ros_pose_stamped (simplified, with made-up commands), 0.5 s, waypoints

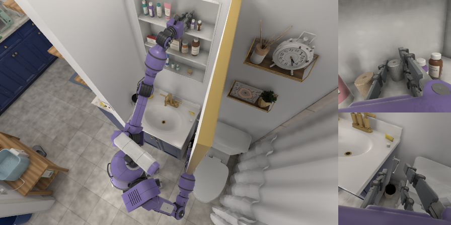R 539 77 924, 42 74 -53, 87 -50 -1, 42. L 662 652 1764, 82 57 -3, 57 -82 0, 35. Camera 291 -248 2448, 8 42 -90, 95 -30 -6
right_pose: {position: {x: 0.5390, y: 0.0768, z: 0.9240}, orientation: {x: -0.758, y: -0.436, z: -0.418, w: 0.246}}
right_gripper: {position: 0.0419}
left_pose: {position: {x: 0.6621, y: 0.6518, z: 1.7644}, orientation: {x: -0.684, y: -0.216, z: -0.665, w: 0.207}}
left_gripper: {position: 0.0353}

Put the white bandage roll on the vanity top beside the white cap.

right_pose: {position: {x: 0.5389, y: 0.0769, z: 0.9242}, orientation: {x: -0.758, y: -0.436, z: -0.418, w: 0.246}}
right_gripper: {position: 0.0413}
left_pose: {position: {x: 0.6487, y: 0.6437, z: 1.7704}, orientation: {x: -0.684, y: -0.217, z: -0.665, w: 0.208}}
left_gripper: {position: 0.0314}
